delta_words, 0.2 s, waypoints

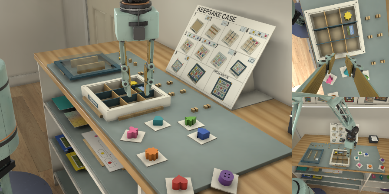R -27 444 1019, 1 100 2, 99 -1 17, 42. Base. Camera 546, 0 43 91, 100 0 0

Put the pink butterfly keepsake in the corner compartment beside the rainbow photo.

R left 5 down 2 near 55 tipnear 1 cw 8 tipleft 1 B500500500
